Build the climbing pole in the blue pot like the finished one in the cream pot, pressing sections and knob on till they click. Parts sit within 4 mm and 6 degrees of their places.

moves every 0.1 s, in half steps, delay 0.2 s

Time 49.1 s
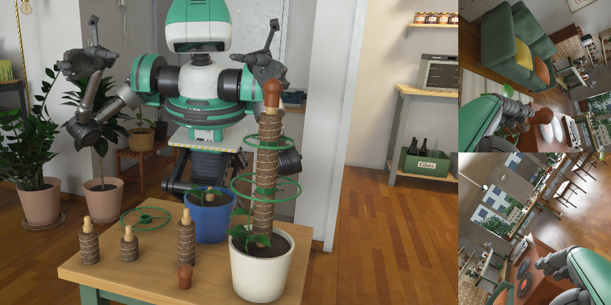C518 R418514476565498424424512436096t515488623i521606624m504606625r487607622l472604602e374583564 L516515448444494417423466555096t515512623i521394624m504394625r487393622l472396602e548590516

hold
B500498505
B501493519
B503486538
B505480555
B506476564
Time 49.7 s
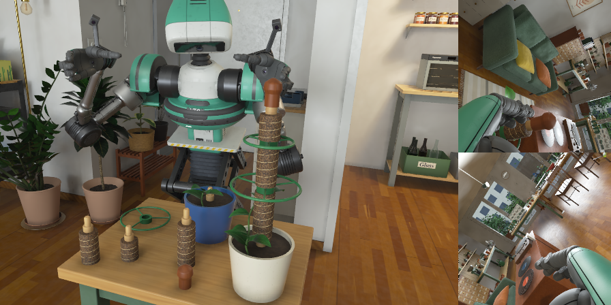C518 R421514474567498426427512433096t515488623i521606624m504606625r487607622l472604602e374583562 L519515450447494416421466552096t515512623i521394624m504394625r487393622l472396602e549590518

R498500500 L498500500 B506475565
B506478560
B504483548
B503489532
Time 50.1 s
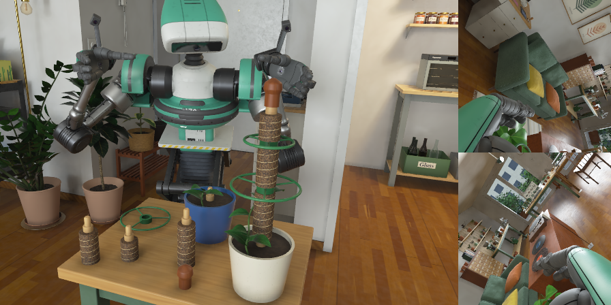C518 R434514464579498439440512421096t515488623i521606624m504606625r487607622l472604602e372583544 L535515458462494408413466537096t515512623i521394624m504394625r487393622l472396602e552590530

hold
hold
hold
hold
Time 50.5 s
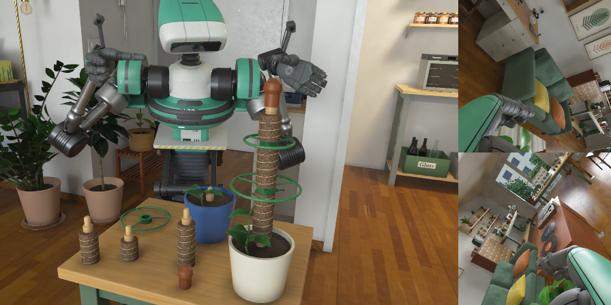C518 R441514461584498445446512417096t515488623i521606624m504606625r487607622l472604602e373583533 L542515462470494405411466530096t515512623i521394624m504394625r487393622l472396602e554590537

hold
hold
E488491
E462474
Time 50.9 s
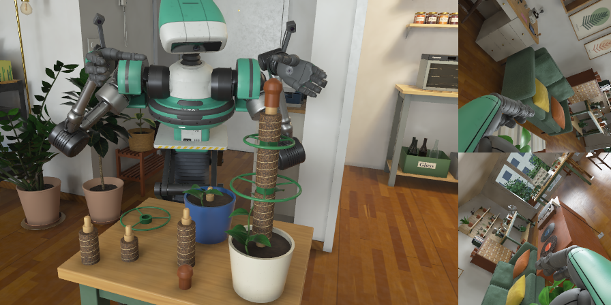C518 R441514461584498445446512417096t515488623i521606624m504606625r487607622l472604602e373583534 L542515462470494405411466531096t515512623i521394624m504394625r487393622l472396602e554590537

E434453
E417442
E424447
E450465
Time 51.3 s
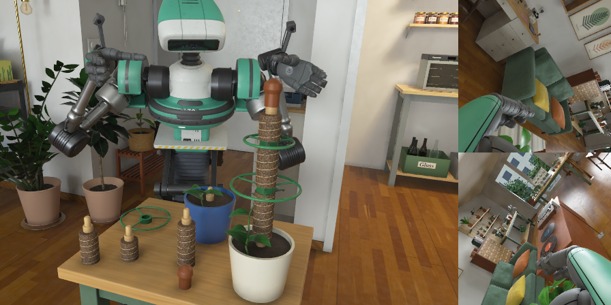C518 R441514461584498445446512417096t515488623i521606624m504606625r487607622l472604602e373583534 L542515462470494405411466531096t515512623i521394624m504394625r487393622l472396602e554590537

hold
hold
hold
hold
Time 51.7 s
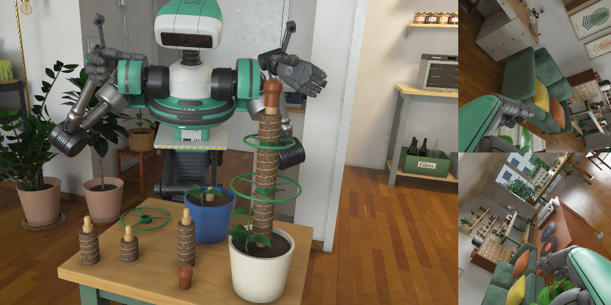C518 R441514461584498445446512417096t515488623i521606624m504606625r487607622l472604602e373583534 L542515462470494405411466531096t515512623i521394624m504394625r487393622l472396602e554590537

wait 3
Li499500500m500510500r500504501
Li497500500m500534493r500524499l501512505
Li495500500m501555471r501558481l504543504
Li495500500m502550457r502561455l507563481
Lm502529460r503540449l506551455
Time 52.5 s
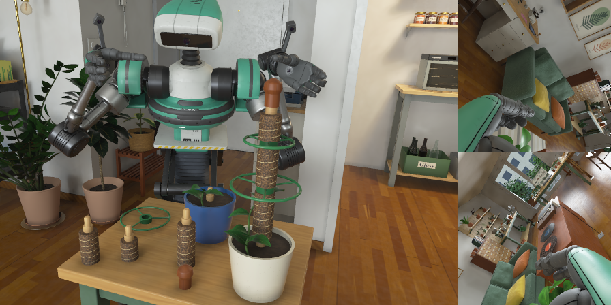C518 R441514461584498445446512417096t515488623i521606624m504606625r487607622l472604602e373583534 L542515462470494405411466531096t515512623i520394624m504406625r487400622l472398603e554590537

Lm501509478l503524457
Lm501503492
Lm500500495l500500494
Lm500500496r500500496l501500496
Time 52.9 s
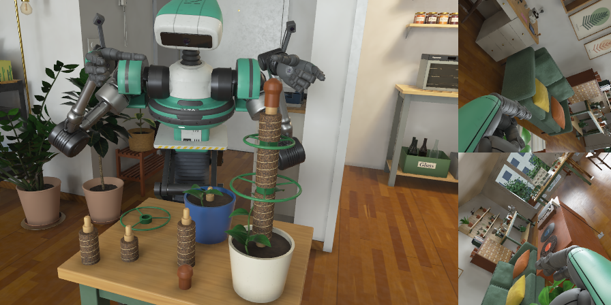C518 R441514461584498445446512417096t515488623i521606624m504606625r487607622l472604602e373583534 L542515462470494405411466531072t515512623i515395624m506456580r490460572l479462569e554590537

hold
Lr500500498l500499497
Rm500499500 Lr500500499
Ri498500500m500485500r500492501l500499501
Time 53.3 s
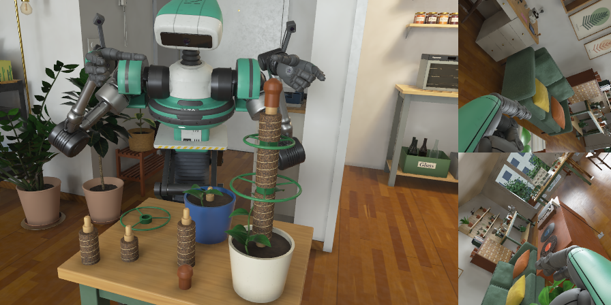C518 R441514461584498445446512417096t515488623i521606624m504606625r487607622l472604602e373583534 L542515462470494405411466531072t515512623i515395624m506456575r490460567l479461561e554590537

Ri496500500m500453485r500462496l502480507
Ri495500500m501444465r502437471l505448499
Ri496500500m502456453r502445450l507437472
Rm502481463r502471450l505457453
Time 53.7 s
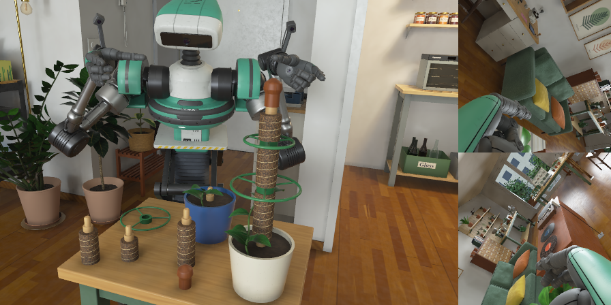C518 R441514461584498445446512417087t515488623i518605624m504575620r487583622l473594607e373583534 L542515462470494405411466531072t515512623i515395624m506456575r490460566l478461559e554590537

Rr501494474l502484460
Rm501499493l500499483
Rm500499498r501500498l501500497
Rl501500498
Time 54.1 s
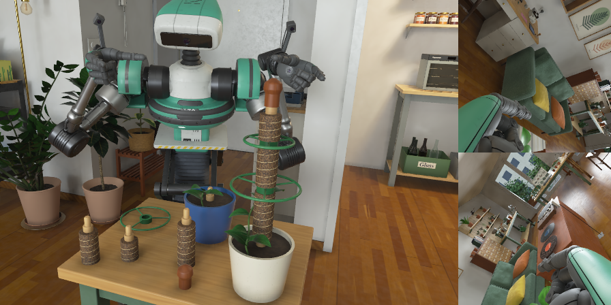C518 R441514461584498445446512417072t515488623i515605624m506544576r490540570l478539564e373583534 L542515462470494405411466531072t515512623i515395624m506456575r490460566l478461559e554590537

hold
R500500500t500502501i500494502r500500497l500501497 L500500500t500498501i500506502
R504514496500500502500t500507502i500488502 L496510494502502498500t500493502i500510502
R509532489500498504500t500512501i500484501 L489524489502506494500t500488501
R515550481503494510500t500513501 L487534487505512488500t500487501
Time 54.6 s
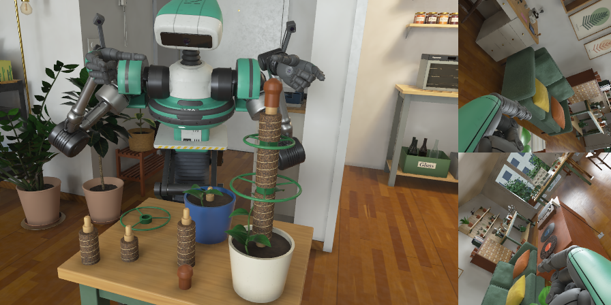C518 R441514461584498445446512417070t515488623i515603625m506543574r490540567l479539561e373583534 L542515462470494405411466531070t515512623i515397625m506456575r490460566l478461559e554590537

R517562477505488518500t500510500i499493499 L485536487507518484500i500503500
R520570473506484526500 L485534491511522479500i500504500
R520574473506482530500i500498500 L484534495510524475500
R522576471506482532500t500501498e476482505 L482532501510526473500t500506499
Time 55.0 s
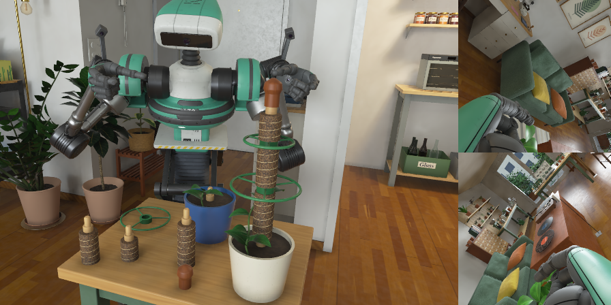C518 R444526457586507450450509414047t515503627i515588625m506543574r490540566l479539560e372585537 L539523460460501408412473538051t515497627i515406626m506456575r490460566l478461559e555593541

R522576471506480534500t500498500i501496501 L482532505512526473500t500488501i500519500m500500498r500499498l501500499
R522574469506480534500t501511501i501485500m500500498r500501498l500500498 L483532509512526475500t500501500i500499500m500500499r500499500l501500500e534494530
R522574469508482532500t500503500i500501500m500501500r499500500l500499500 L483532513512526475500t501483499i501514500m500500498r500500499l500500499e532494530
R524574470508482532500t500507500i500495500m500500499l500500499 L485530517510526475500t500505498i500490499m500500501r500500501l500500501
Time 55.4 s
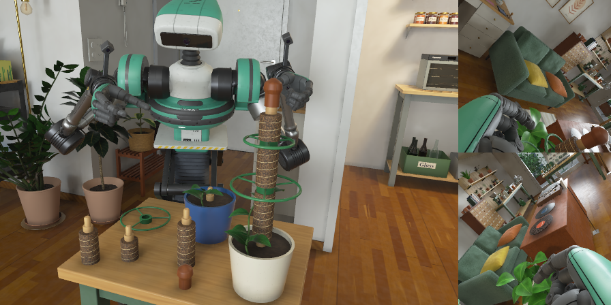C518 R449543451588529463461502408045t515504625i515585626m506543574r490540566l479539560e368582538 L534530460446517418416485552042t515494626i515417626m506456574r490460565l479461559e560594547

R526574470506482532500t499498499i499509500m500500501r500500501l500500501 L485530519510528473500
R526576470506482532500 L487528521512528473500i499490499
R526576470506482532500 L487528521512526473500
R528574470506482532500 L489528523512526475500
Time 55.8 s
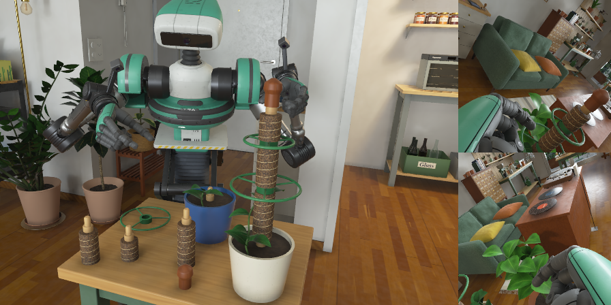C518 R454559445583550476473499404038t515510625i515582626m506544574r490540566l478539559e369579535 L531537464436534431426495567046t515495624i515411626m506456574r490460566l479461560e566592553

R532572472508482532500 L490528525512526475500
R537570476506484528500 L494526526510526475500
R539566482505486524500 L494526526510526475500
R535554488503492516500 L496526528512526475500
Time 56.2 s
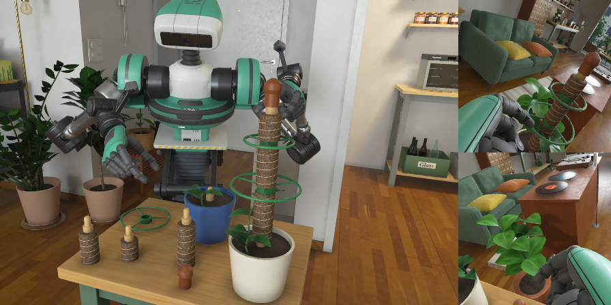C518 R459575440572568489486499401042t515508624i515586626m506543574r490540566l478539560e374578528 L528544470433551447439501579049t515497624i515409625m506456574r490460566l479461560e571590557

R528538494 L496524528512526473500
R516520497500500502500 L496524528512526473500
R506506500 L496524528510526473500
L498524530512526475500
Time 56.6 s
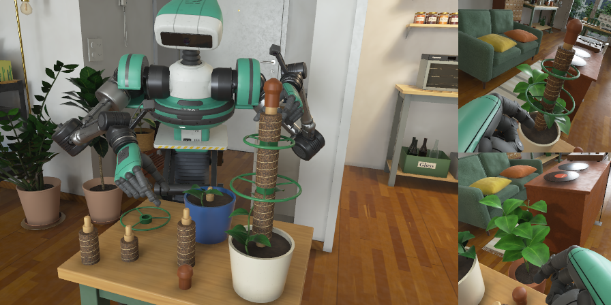C518 R466586438566575494491500400042t515508624i515586626m506543574r490540566l478539560e380579524 L528550476435567464455504589049t515497624i515409625m506456574r490460566l479461560e575587560

L498526530512526475500
R500500500 L498526530510526475500
L498526530511524477500
L500524530509518483500
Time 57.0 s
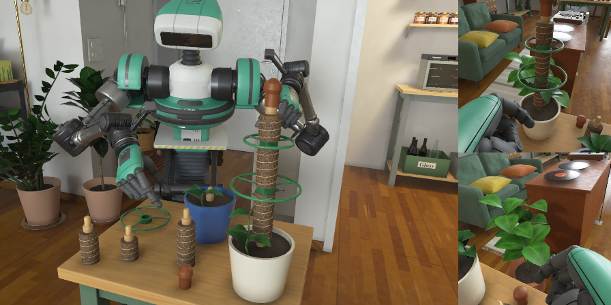C518 R466586438566575494491500400042t515508624i515586626m506543574r490540566l478539560e381579524 L527556483444580482473503596049t515497624i515409625m506456574r490460566l479461560e579583561

L502524530505510490500
L501516522
L501506510500502498500
hold
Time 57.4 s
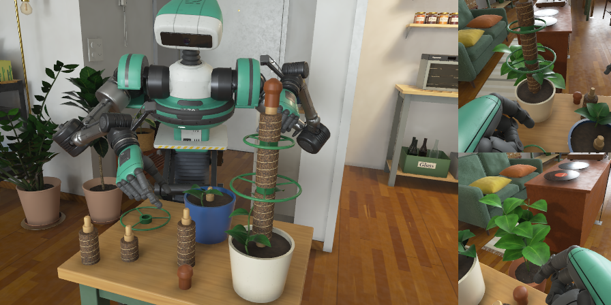C518 R466586438566575494491500400042t515508624i515586626m506543574r490540566l478539560e381579524 L528561489451587492484500599049t515497624i515409625m506456574r490460566l479461560e581582564

hold
R514510497t500502500
R530522494t500505500i500496500
R544536493
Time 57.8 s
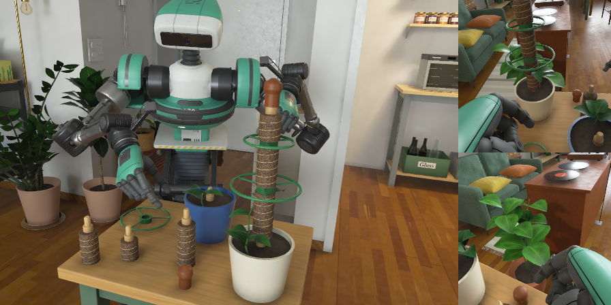C518 R466586437566575494491500400042t515508624i515586626m506543574r490540566l478539560e381579524 L528561490451587492485501599049t515497624i515409625m506456574r490460566l479461560e581582566

R542540493t500504500
R536538498t500503500i500496500
R528530498t500503500i500496500
R522524499t500503500i500496500
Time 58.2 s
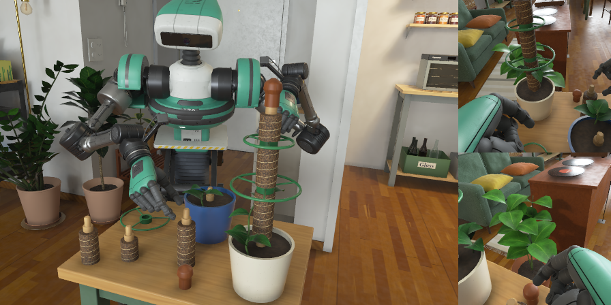C518 R474593436566575495492500400035t515513624i515582626m506543574r490540566l478539560e387581523 L528561490451587492484500599049t515497624i515409625m506456574r490460566l479461560e581582566

R518518499t500503500i500495500
R510510499t501504500i500495500e502500498
Rt501504500i500494500
Rt500504500i500494500
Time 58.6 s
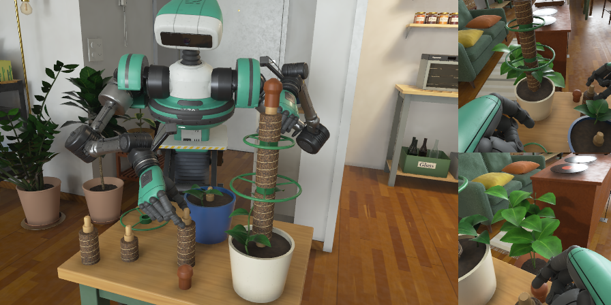C518 R479598436566575494491500400029t514516624i515577626m506543574r490540566l478539560e391583523 L528561490451587492484501599049t515497624i515409625m506456574r490460566l479461560e581582566

R498500502500498498500t500504500i500494500
Rt500504500i500494500
R500500500t500504500i500493500
Rt500504500i500493500
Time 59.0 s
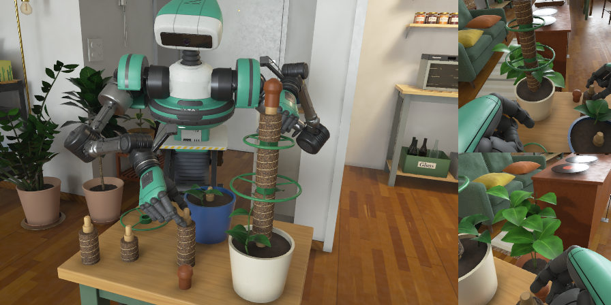C518 R479598436566575495492500400021t515521624i515571626m506543574r490540566l478539560e390583523 L528561490451587492484501599049t515497624i515409625m506456574r490460566l479461560e581583565

Rt500505500i500493500
Rt500505500i500493500
Rt500505500i501493500
Rt500505500i501493500
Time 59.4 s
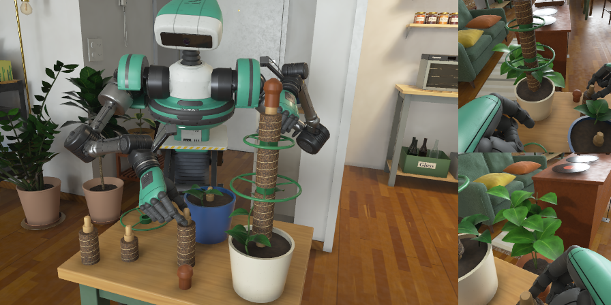C518 R479598436566575495492500400013t515525625i515563626m506543574r490540566l478539560e390583523 L528561490451587492484500599049t515497624i515409625m506456574r490460566l479461560e581583565

Rt500504499i501494498
R500496500t501511497i502489496m500500497r500500498l501500498
R500484500t501517495i502484493r500500497
R500464500m500500497l501500497
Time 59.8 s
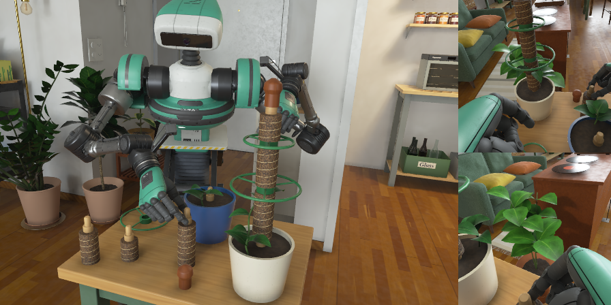C518 R479598436566575495492500400010t515527625i516559626m506543574r490540566l478539560e390583523 L528561490451587492484500599049t515497624i515409625m506456574r490460566l479461560e581583565

R498442502t502518495i503483494m500500497r500500497l501500497
R494424504m500500497r500500497
R487406509500502502500m500500497l500500498
R481396511500504502500m500500497r500500497l500500498
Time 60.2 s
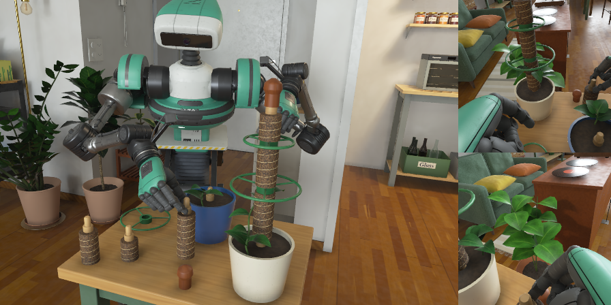C518 R479590436566575495492500400009t515528625i516559626m506544570r490540562l479539556e390581521 L528561490451587492484500599049t515497624i515409625m506456574r490460566l479461560e581583565

R475392514500504500500e485456481
R471392514500504500500m500500497r500501497l500501498e483454481
R473390512e491452479
R481392511500504500500m500500497l500501498e500452476
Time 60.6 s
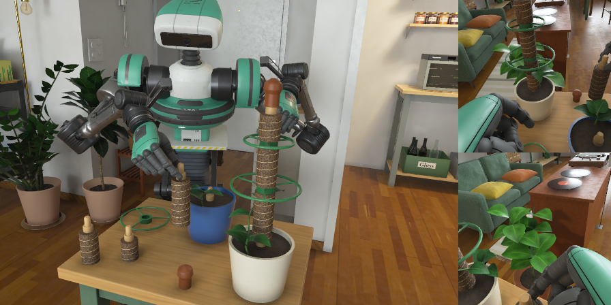C518 R474569438566575493489500401009t515528625i517559626m506544567r490540559l479539554e388574517 L528561490451587492484500599049t515497624i515409625m506456574r490460566l479461560e581583565

R499392514r499501498l500501498e514448473
R517394521500504500500e526446470
R536402536500504500500t503518495m500501498l500501499e534448472
R549418551502504500500r500502499e539454476
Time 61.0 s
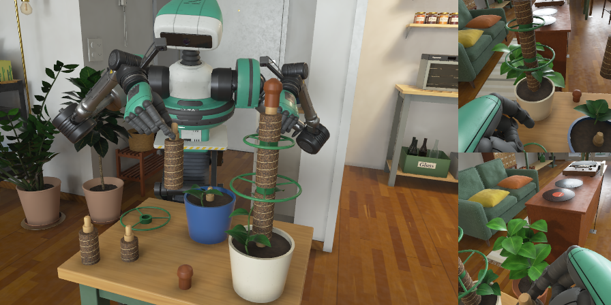C518 R472547441566575491487500401009t515528625i517559626m506544564r490541557l478541552e388564513 L528561490451587492484500599049t515497624i515409625m506456574r490460566l479461560e581583565

R556442569500504500500e535468482
R555466581500504500500e529482488
R547502583500504500500
R539534580
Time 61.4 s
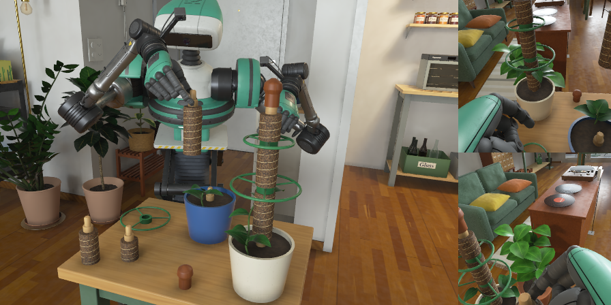C518 R482532452565575489484500401009t516528625i517559626m506545562r490543556l478542551e395555508 L528561490451587492484500599049t515497624i515409625m506456574r490460566l479461560e581582565

R528568564500502500500
R519588549500504500500
R512596531
R507592520502502500500e476548526
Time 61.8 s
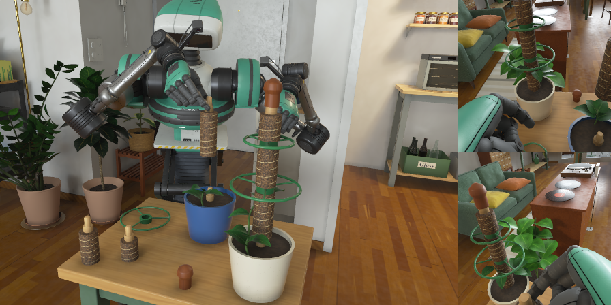C518 R489541467565575487481499402009t516528625i517559626m506545562r490543556l478542551e398559508 L528561490451587492484500599049t515497624i515409625m506456574r490460566l479461560e581582565

R502574508
R500550504
R498526502 L500500500
hold
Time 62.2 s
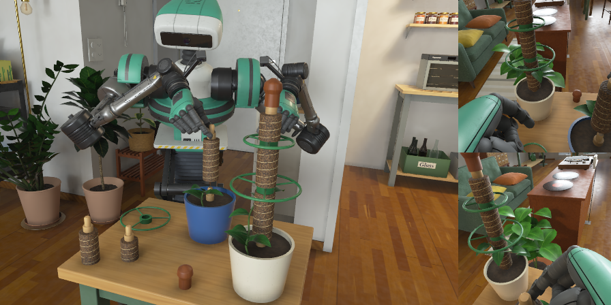C518 R490558470565575487480500402009t516528625i517559626m506545562r490543556l478542551e394569513 L528561490451587492484501599049t515497624i515409625m506456574r490460566l479461560e581582566

R500500500
hold
hold
hold
R500500500
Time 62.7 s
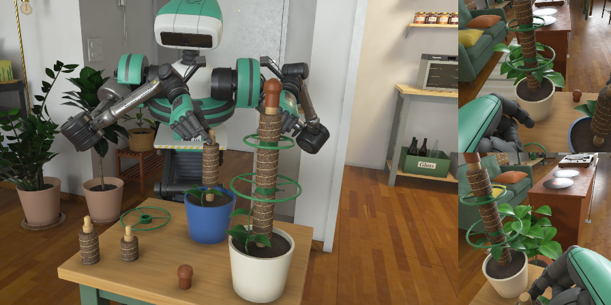C518 R490561471565575487480500402009t516528625i517559626m506545562r490543556l478542551e393571514 L528561490451587492484500599049t515497624i515409625m506456574r490460566l479461560e581582566

R500504502
R500510504502500500500
R500510504
R500510502502500502500
R500510502
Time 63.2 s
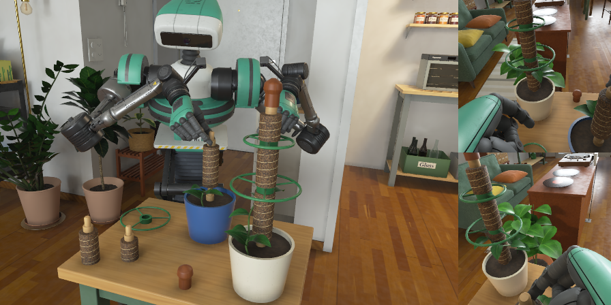C518 R490562471565575487480501402009t516528625i517559626m506545562r490543556l478542551e393571514 L528561490451587492484500599049t515497624i515409625m506456574r490460566l479461560e581582566

R500512502
R500510500
R498510500
R498510500
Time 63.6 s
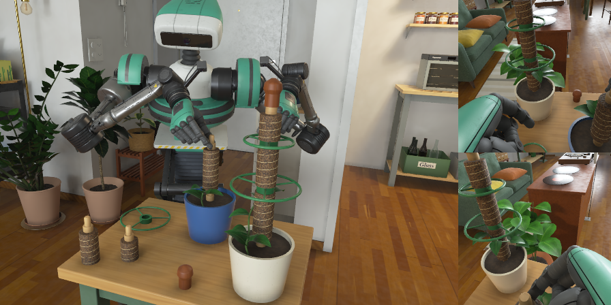C518 R491565471564576488480502402009t516528625i517559626m506545562r490543556l478542551e393572515 L528561490451587492484500599049t515497624i515409625m506456574r490460566l479461560e581582566

R500510500
R500510500t503518495
R500510500
R500510502
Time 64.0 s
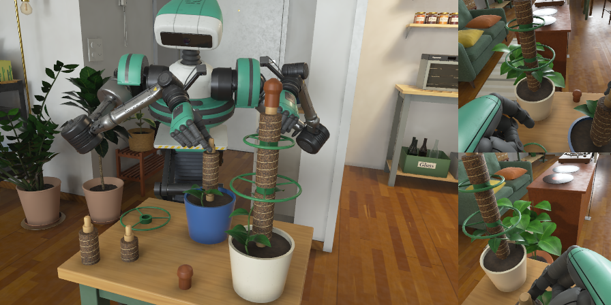C518 R490567471564576488480502402009t516528625i517559626m506545562r490543556l478542551e392574516 L528561490451587492484500599049t515497624i515409625m506456574r490460566l479461560e581582566

R500510502
R500512500
R500512500
R500512500
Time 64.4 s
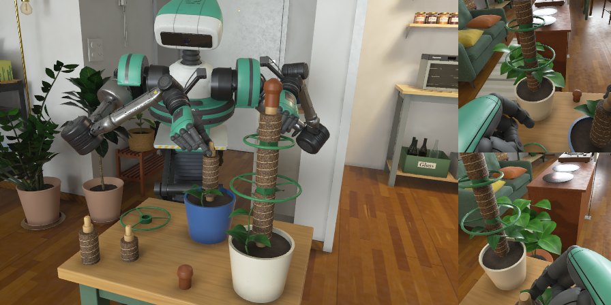C518 R490569471564576488480502402009t517528625i517559626m506545562r490543556l478542551e391575517 L528561490451587492484500599049t515497624i515409625m506456574r490460566l479461560e581582566

R500498500
hold
hold
hold
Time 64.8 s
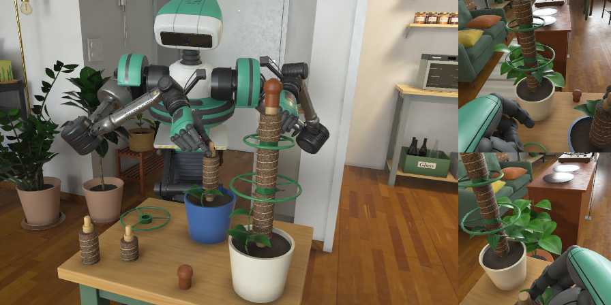C518 R490569471564576488480501402009t517528625i517559626m506545562r490543556l478542551e391575517 L528561490451587492484501599049t515497624i515409625m506456574r490460566l479461560e581582566

hold
hold
R502508500
R502516500502500500500
R502524500504500502500
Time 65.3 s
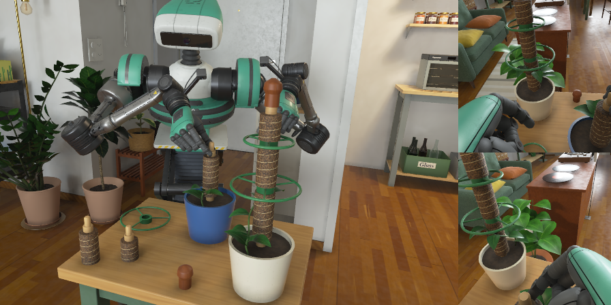C518 R490569471564576488480501402009t517528625i517559626m506545562r490543556l478542551e391575517 L528561490451587492484501599049t515497624i515409625m506456574r490460566l479461560e581582566

R502530498504500504500
R502532498504500504500
R504534498t498518495i502483493
R504534498506500506500
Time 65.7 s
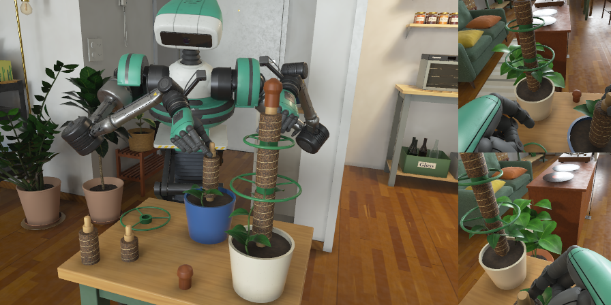C518 R490570471565575488480501402009t519528625i517558626m506545562r490543556l478542551e391576517 L528561490451587492484501599049t515497624i515409625m506456574r490460566l479461560e581582566

R504532498
R504522500504500504500
R506510500502500500500
R508500499500500500500
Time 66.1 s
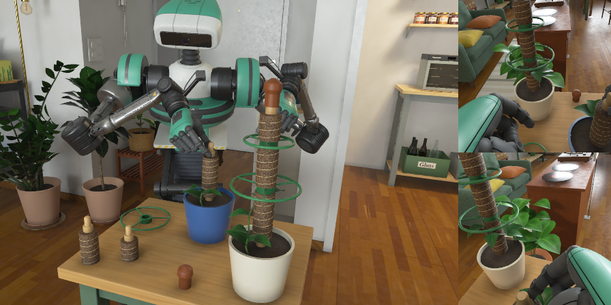C518 R490570471564576488480502402010t519526625i518557625m506545562r490543556l478542551e391576517 L527561490451587492485501599049t515497624i515409625m506456574r490460566l479461560e581582566

R508492499498500498500
R506490502
hold
hold
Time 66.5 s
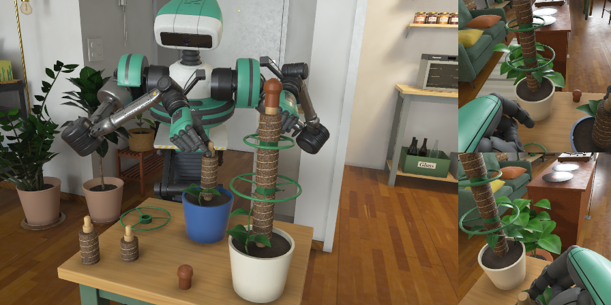C518 R490569471565575488480502402009t517527625i518558625m506545562r490543556l478542551e391576517 L528561490451587492484500599049t515497624i515409625m506456574r490460566l479461560e581583565

Rt502518495
hold
hold
R502498500
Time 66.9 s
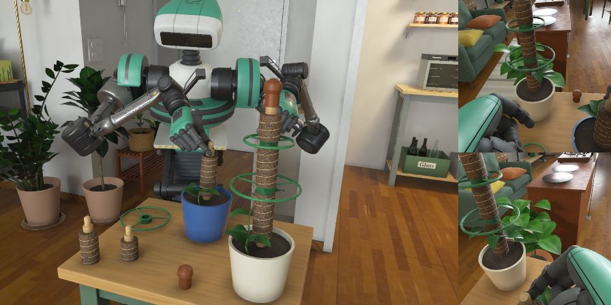C518 R490569471565575487479501402009t515527625i518558625m506545562r490543556l478542551e391576517 L528561490451587492484501599049t515497624i515409625m506456574r490460566l479461560e581582565

Rt503518495
hold
hold
R504500500500500500500
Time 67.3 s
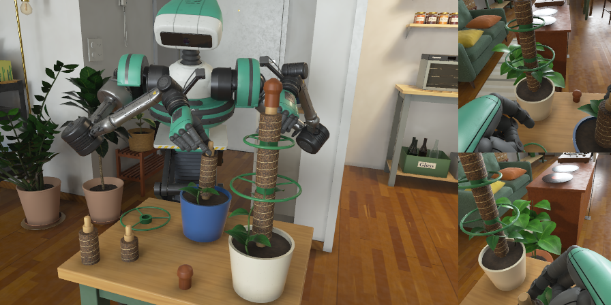C518 R490569471565575487479501402009t516527625i518558625m506545562r490543556l478542551e391576517 L528561490451587492484501599049t515497624i515409625m506456574r490460566l479461560e581582566

hold
R504500500t504519495
hold
hold
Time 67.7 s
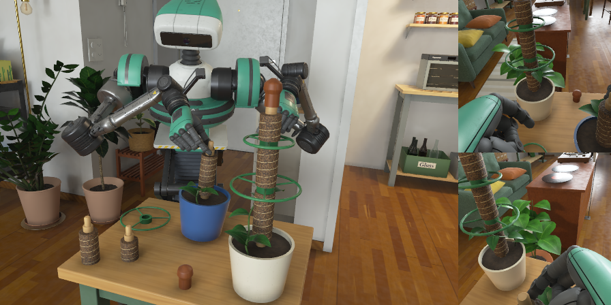C518 R490569471565575487479501402009t516527625i518558625m506545562r490543556l478542551e391576517 L528561490451587492484501599049t515497624i515409625m506456574r490460566l479461560e581582566

hold
hold
hold
hold
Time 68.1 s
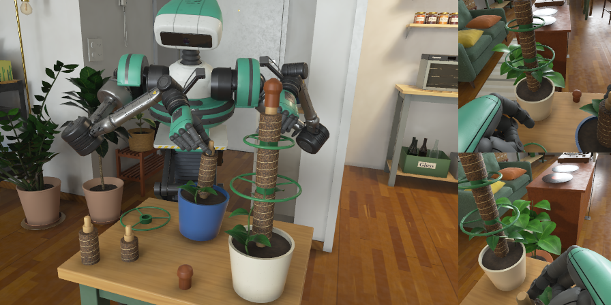C518 R490569471565575487479501402009t517527625i518558625m506545562r490543556l478542551e391576517 L528561490451587492484501599049t515497624i515409625m506456574r490460566l479461560e581582566

hold
hold
hold
hold
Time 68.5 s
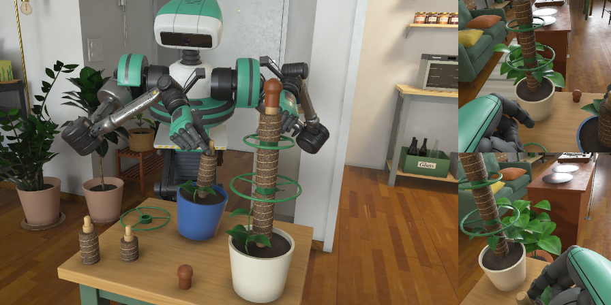C518 R490569471565575487479501402009t517527625i518558625m506545562r490543556l478542551e391576517 L528561490451587492484501599049t515497624i515409625m506456574r490460566l479461560e581582566

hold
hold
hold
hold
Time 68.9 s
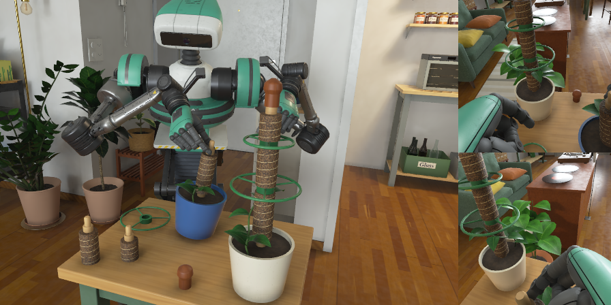C518 R490568471565575487479501402009t517527625i518558625m506545562r490543556l478542551e391576517 L528561490451587492484501599049t515497624i515409625m506456574r490460566l479461560e581582566

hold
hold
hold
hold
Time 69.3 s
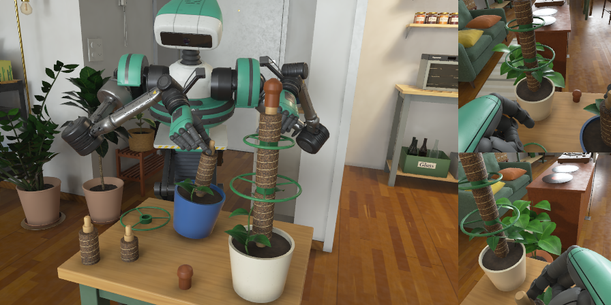C518 R490568471565575487479501402010t518527625i518558625m506545562r490543556l478542551e392576517 L528561490451587492484501599049t515497624i515409625m506456574r490460566l479461560e581582566

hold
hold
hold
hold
